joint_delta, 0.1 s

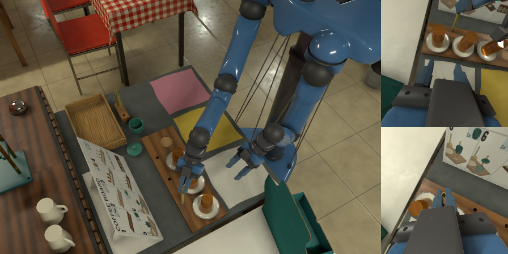R joints -40 56 47 -2 -67 4, 673 277 939, 47 35 -81, 59 -81 -1, 11. L joints 21 -2 145 14 -102 -13, 460 305 952, 67 0 -74, 0 -100 0, 51. Torso joints 588. Base. Camera 949 785 2130, -30 -51 -81, -88 47 3

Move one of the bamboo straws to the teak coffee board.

R500500493500507500497 B500500500
